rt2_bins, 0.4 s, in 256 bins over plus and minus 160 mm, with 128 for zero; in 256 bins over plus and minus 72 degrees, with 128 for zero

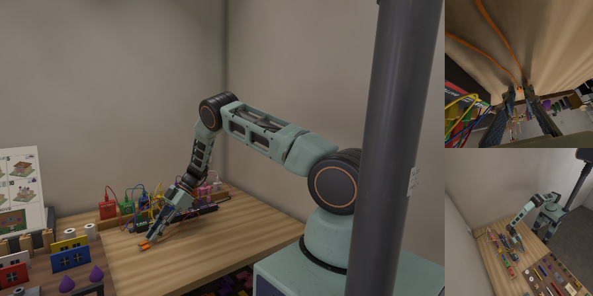R 603 165 24, -5 71 -71, -100 -7 0, 22. Camera -192 448 518, 78 -58 -22, -59 -80 0

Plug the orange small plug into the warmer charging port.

0 126 142 126 128 128 128 215
